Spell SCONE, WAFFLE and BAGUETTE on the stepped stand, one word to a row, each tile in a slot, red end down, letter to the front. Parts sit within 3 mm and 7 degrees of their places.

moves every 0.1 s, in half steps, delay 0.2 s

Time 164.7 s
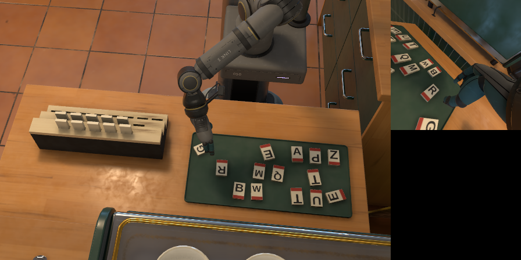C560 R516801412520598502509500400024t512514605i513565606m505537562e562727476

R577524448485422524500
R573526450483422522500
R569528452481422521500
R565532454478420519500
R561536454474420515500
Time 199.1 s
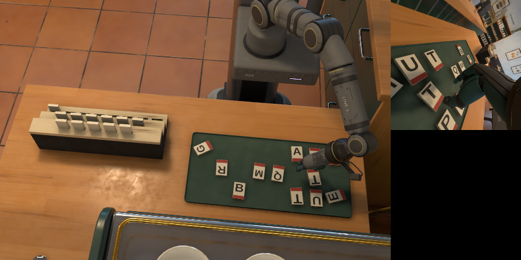C560 R591822402499598520400500492024t513513605i512564606m505536562e595746467

hold
hold
hold
hold
hold
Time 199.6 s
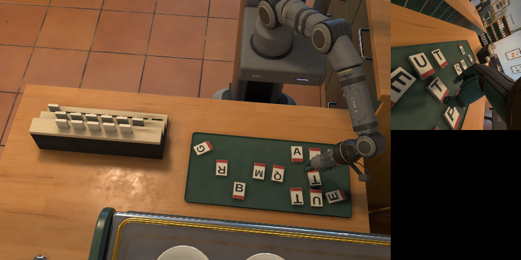C560 R595822401499598519400500493024t513513605i512564606m505536562e599746466

R500504494t500499500i500502500
R502512486t500498500
R503520478
R505526476t500499500
R503528480498500500500
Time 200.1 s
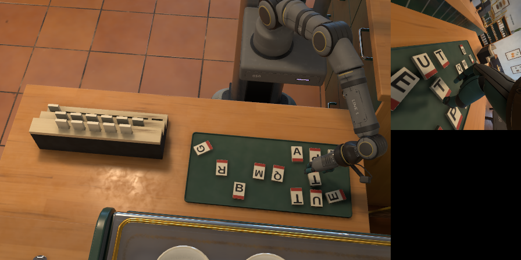C560 R595823400499598520400500493025t513513605i512566606m505536562e599748465

R502526486
R498520492
R498516496
hold
hold
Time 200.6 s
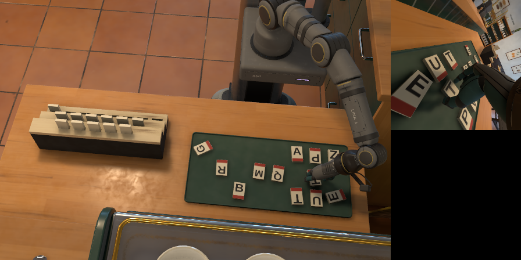C560 R596829396499598519400500493027t513512605i512566606m505536562e599756462

hold
Rt500503500i500496500
Rt500505500i500494500
Rt500505500
Rt500505500i501493500
Rt500505500
hold
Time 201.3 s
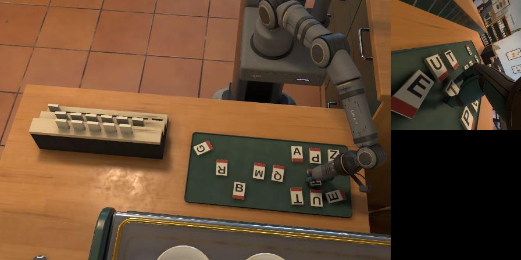C560 R596830396499598519400500493021t512515605i512563606m505536562e599757462

Rt501512497i502486496m500500499
Rt502518495i503480494m500500497
Rt502516496
Rt502520495i503480494m500500497
Rt502522494i503478493m500500497
R498494500
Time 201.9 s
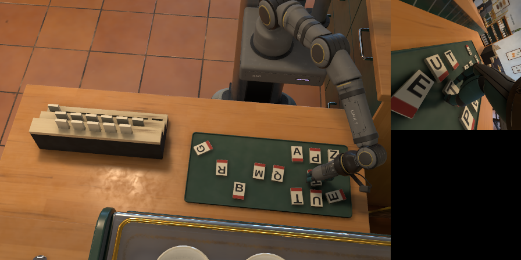C560 R596830396499598519400500493017t513518604i513559605m505536559e599757462

R496482500500502500500t502521494m500500497
R486462496498506500500t502518495i502482494
R472444493492512500500t501509498i501490498m500500498
R446428492482518500500t500507499i500492499m500500498
R420418494474524503500i500492498
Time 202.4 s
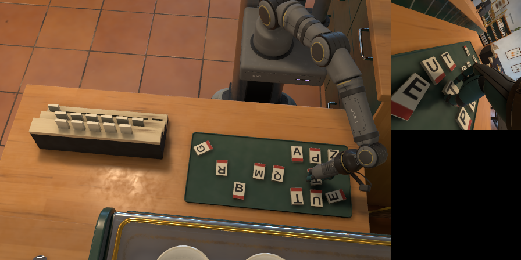C560 R595826396499598518400500495017t513518604i513559605m505537555e599755462

R394416501466526505500t501508498m500501498
R376418509460526507500i501492498
R366426520456524509500
R363432528454522509500t501511498i502490498
R361438534456518511500t501516497i502485496
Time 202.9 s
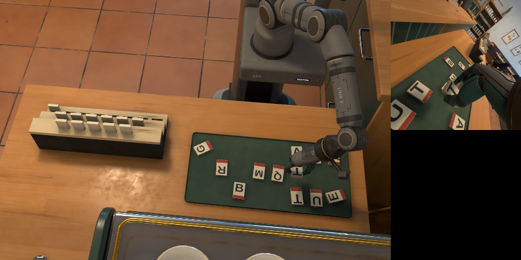C560 R575809395497600495401498513018t513517604i512559605m505537553e594738468

R361442540458516513500t501519496i503482495
R361446544458514515500t501522494i503479493
R361450548458510517500t501519495i503481494
R359454552458508517500t501519495
R361458556458506517500t502521494i503479493
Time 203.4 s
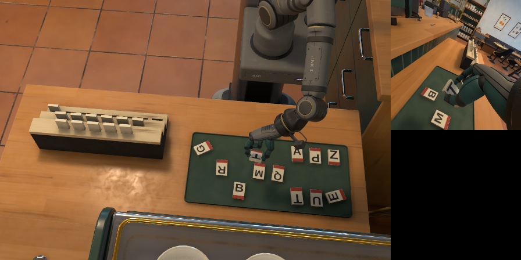C560 R544796401486592463404496526017t513518604i513559605m505538553e587721483

R366462560460502517500t502523493i503478492
R374470560462500517500t502522494i503478493
R397484551470500513500t501515497i502485496e512496514
R421492542478500509500t501512497i502488497e583534472
R437488534480498509500t500510498i501490498e634576438
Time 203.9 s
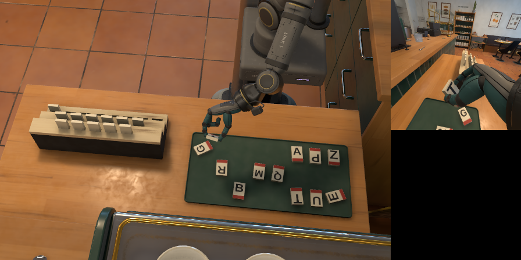C560 R515786413474574438405493530017t513518604i513559605m505538553e581713495

R439476532478498511500t501509498i501491498
R431474536474496511500t501512497i501488497
R423480542472494511500t501515497i502485496e565642398
R413486550470490513500t501518496i502482495e509626400
R404490561466488515500t501521494i503479493e454582411
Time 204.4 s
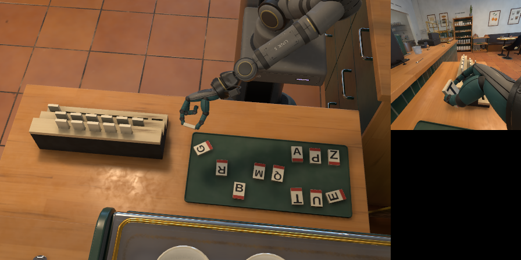C560 R499784421471562427405492530018t513518604i512559605m505538553e603729483

R396498571460484515500t501519495i503481494e404550417
R394506581458482515500t501516496i503485496
R402522585458478515500t501513497i502487497
R416540582460476513500t501511498i502489498
R442558570468478509500t501509498i501491498e347556468
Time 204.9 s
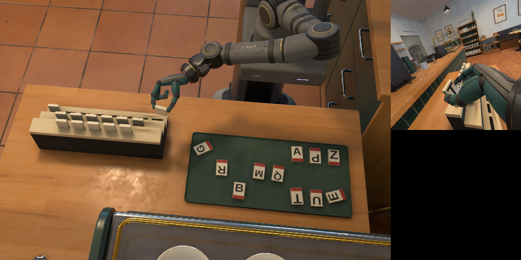C560 R478783435475537410403490522018t513518604i513559605m505538553e593748463

R463566551478482505500e383556483
R485560528490488502500
R494544512i501490498
R498524504t500512498i501488497
Rt500511498i501489497
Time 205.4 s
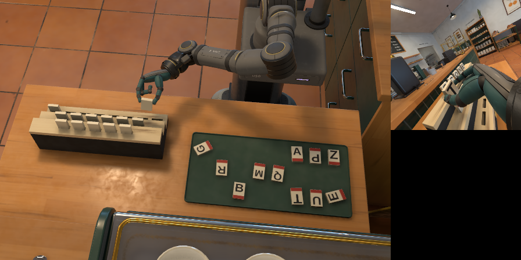C560 R468794447487518403401487511018t513517604i513559605m505538553e563759455

hold
hold
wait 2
Rt501512498i502489498
hold
hold
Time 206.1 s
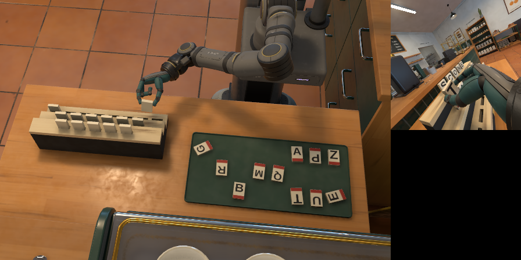C560 R468796447487519403401487511018t513517604i512559605m505538553e561760455

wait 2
R502500498
Rt500510498i501489497
Ri501490498
hold
Rt501510498
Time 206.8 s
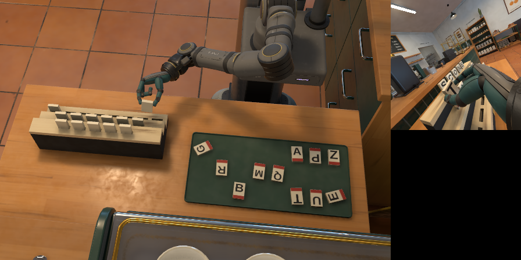C560 R469796447487519403401487511018t513518604i512559605m505538553e561760455

hold
B500499500
B499493500
B496483500
B493470500
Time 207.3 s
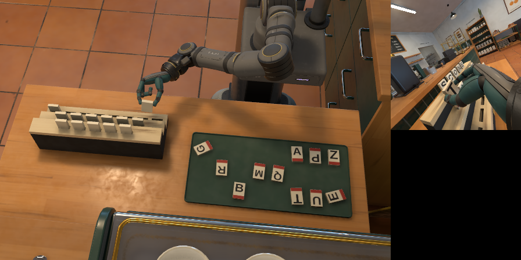C560 R468796447487519403401487511018t513518604i512559605m505538553e561760455

B491459500
B489449500
B487442500
B486438500
B486436500
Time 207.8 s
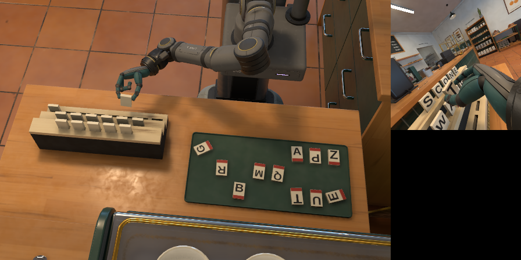C560 R449796453487519403401487511018t513518604i512559605m505538553e545760461

B486437500
B487441500
B489448501
B491456501
B492467500
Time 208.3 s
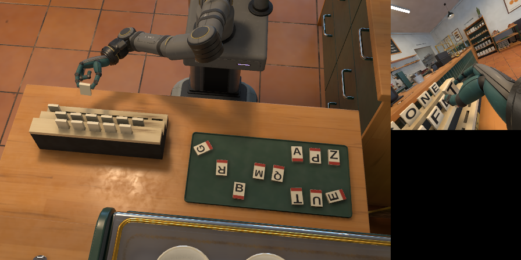C560 R417796464487519403401488511018t513518604i512559605m505538553e513760472

B495479500
B498491500
hold
hold
hold
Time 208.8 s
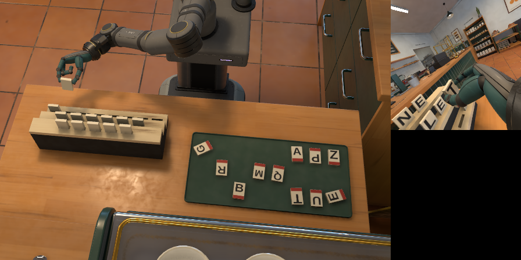C560 R405796468487519403401488510018t513518604i512559605m505538553e498760477

R498500500
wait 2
R498516490
R495536480
R491562464
R489578456e486544496
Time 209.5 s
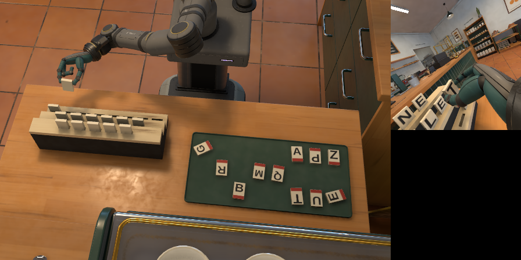C560 R405798467487519403401487510018t513518604i512559605m505538553e498760477

R489574458e488542496
R491560468t501511498i502488497e490540498
R495536480t501510498i502489497
R498518488t500509498i501490498
R500508494t500510498i501490498
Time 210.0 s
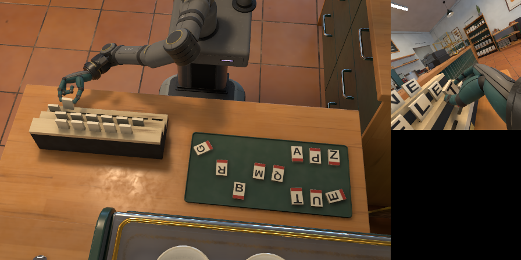C560 R403812459487518403401487510018t513518604i512559605m505538553e495768476

Rt500511498i501489498
hold
hold
hold
R498500498
R498502498t501510499i502491498
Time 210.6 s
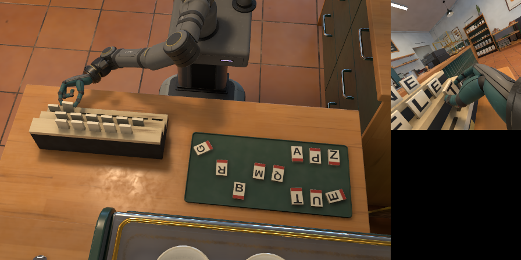C560 R403814458487519403401487510018t512517604i512559605m505538553e495770476

R498504498500502498500t501509499
R500506500
R500508500
R502508500i500492498
R502508500
R504508500
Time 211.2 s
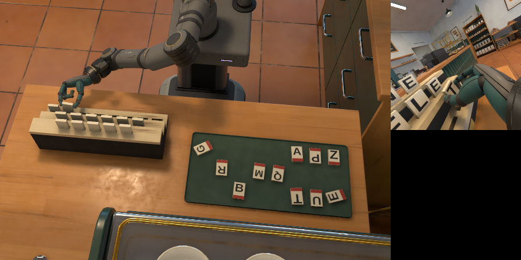C560 R403815458487519403401488511018t512517605i513559605m505538553e495770476

R502508500t501509498
R502508500500500496500
R498510500500500492500
R494510500498500486500
R492510500498500484500t501510498i502490498
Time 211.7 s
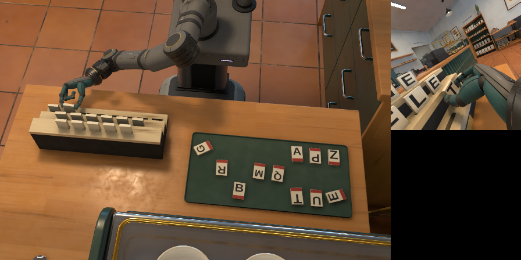C560 R403817458487519403401489511018t512517604i512559605m505538553e495770476

R494508500498500486500
R496508500500500490500i502489498
R498508500500500494500
R498506500500500496500
hold
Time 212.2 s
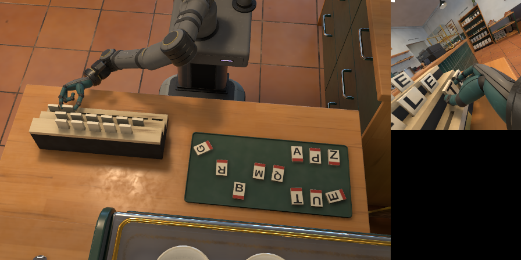C560 R402819458489519402401499511018t513518604i513559605m505538553e493769476

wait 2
Rt500505499i500494499
Rt500501500i500499500
Rt500499500i500501500
Rt500499500i500502500
Rt500498500i500502500
Rt500497500i500502500
Rt500497500i500503500
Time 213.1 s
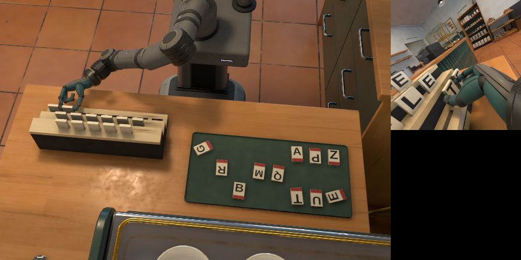C560 R402820458489519402401500511021t513516604i512561606m505538553e492769477

Rt500499500i500503500m500499503
hold
hold
hold
Ri500501500
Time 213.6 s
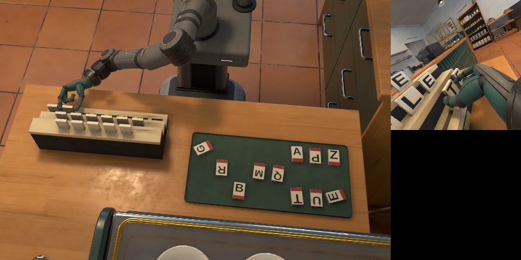C560 R402820458489519402401500511024t513514604i513564606m505537555e492769476

R500498504
R502498512i500502499
R511496524500506500500e510496498
R525494537500514500500i501500500e526488495
R549490543500526500500i500499500m500500503e558472492
R577488538500536500500m500500505e590454496
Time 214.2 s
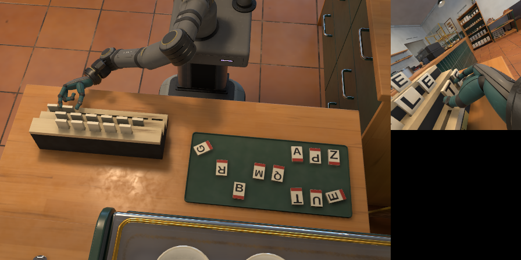C560 R402820460488519403401500512025t513514604i513566605m505537555e492769476

R605486525500544500500m500500505e624434505
R626486511500546500500m500500504e647422522
R640488496502542498500e655418544
R646492486504536498500e646418562
R643492476506530496500e626420579
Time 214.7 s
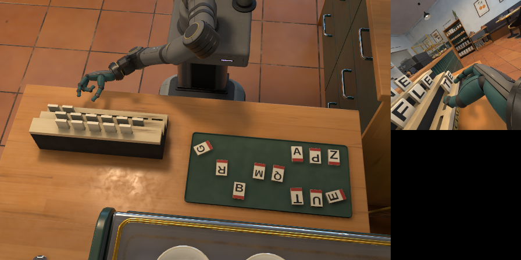C560 R419817467463518409407500538024t513514604i513565605m505536561e513758477

R639494470510524494500e598424585
R639496462512518490500
R643496456514514488500
R649494450516512488500
R653494446518510486500
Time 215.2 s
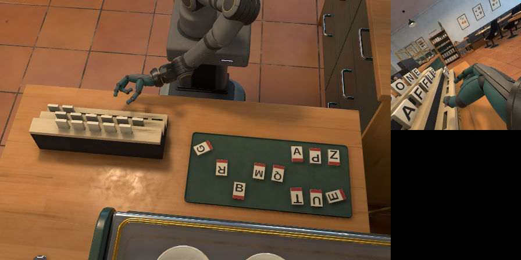C560 R449815463444524420418500557024t513514604i513565605m505536562e538741493

R653494442518506486500
R652494438520500483500
R652494436520496483500
R650494432522492483500
R648494430522488483500
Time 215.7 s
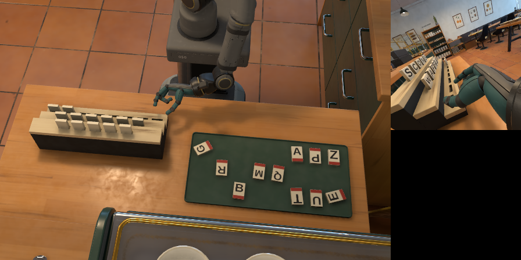C560 R482814452443539428422500562024t513514604i513565605m505536562e540729504

R646496426524484483500
R646496422524480483500
R644498420526476483500e520532481
R640500416528470483500e521538477
R636502412530464485500
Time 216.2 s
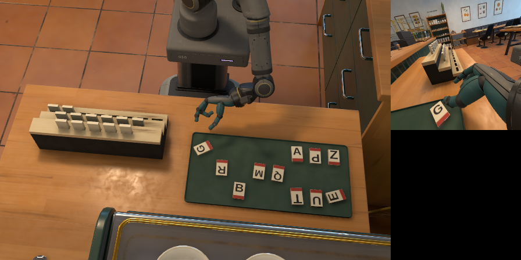C560 R512814439453556432418500557024t513514604i513565605m505536562e541730504

R630506409532458485500
R624512405534450487500
R606518407532446489500
R582524418526448493500
R552528439518456496500
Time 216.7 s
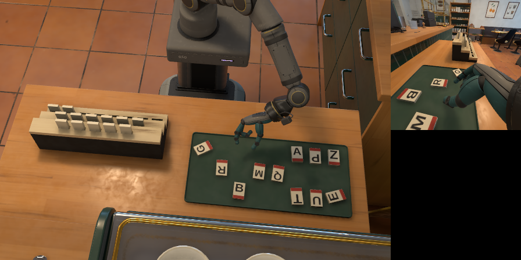C560 R546816419479577439405499531024t513514604i513565605m505536562e544741497

R529530461510470498500
R513524480504482498500
R504514490
hold
hold
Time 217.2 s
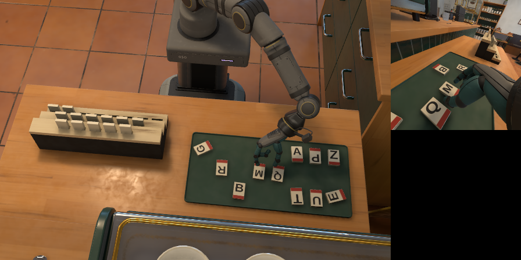C560 R559822407498585448400500503024t513514604i513565605m505536562e545751491

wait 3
R498500500
hold
hold
B502503500
B508513500
B516527500
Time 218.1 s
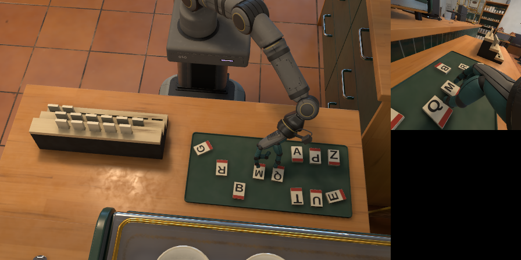C560 R559823406499585447400500502024t513514604i513565605m505536562e545751491

B522538500
B525543500
B524541500
B520533500
B512519500
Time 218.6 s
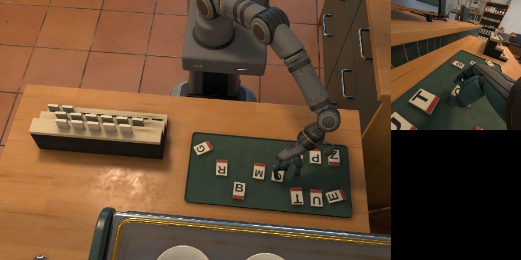C560 R575823394499585447400500502024t513514604i513565605m505536562e558751481

hold
hold
hold
hold
hold
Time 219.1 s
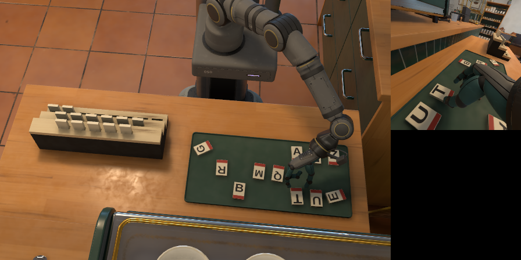C560 R580822390499585447400500502024t513514604i513565605m505536562e566751474

hold
hold
R498504490t500498500i500502500
R497510478
R497520466
R499524462
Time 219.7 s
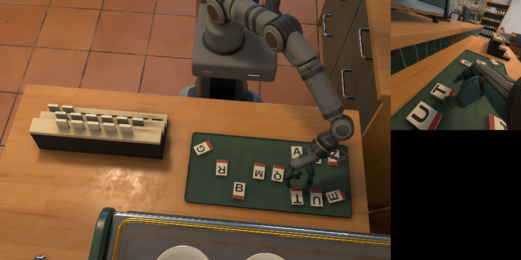C560 R581823389499585447400500502025t513513604i513566605m505536562e567752474

R497526468
R497524478
R498522488
R500516496
hold
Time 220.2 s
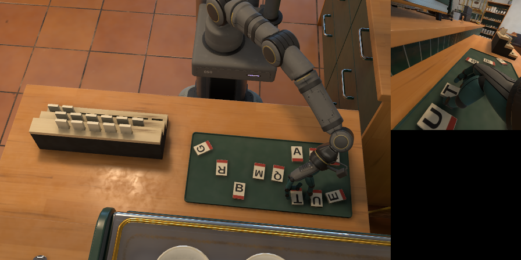C560 R581828382499585448400500502027t513512604i513567605m505536562e566763470

R500502500
R498500500
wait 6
R496500500
Rt499500500
hold
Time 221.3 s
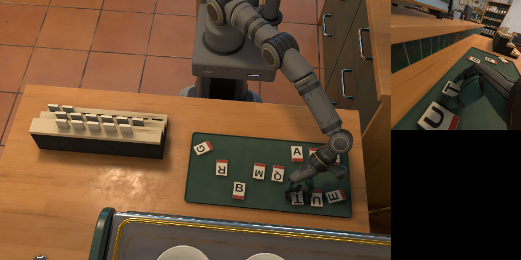C560 R581830382499585447400500502027t513512604i513567605m505536562e566765470

R498500500
hold
Rt499505500i500495500
Rt500505500
Rt500505500i500495500
Rt499505500i500496500
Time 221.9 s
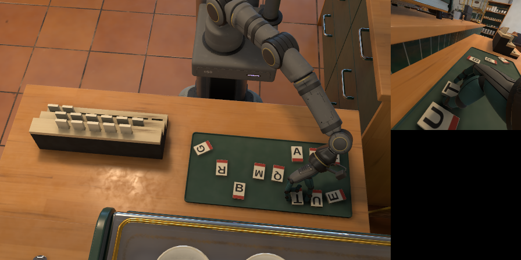C560 R580830382499585447400500502025t513513604i513565605m505536562e566765470

Ri500496500
Rt499504500i500496500
Rt500506499i501495499
Rt501520495i503481495m500500498
Rt503532488i505470488m500500497
Rt501526491i503476491
Rt500518495i502484495m500500497
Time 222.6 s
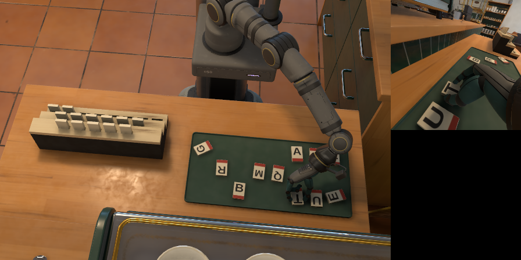C560 R580830382499585447400500502017t514518604i513559605m505536561e566765470

Rt500512497i502489497
R498496500t500514497i502487497m500500497
R498488500t500512498i502489498
R496470506500504500500t500510498i502490498m500500497
R492448514500512500500
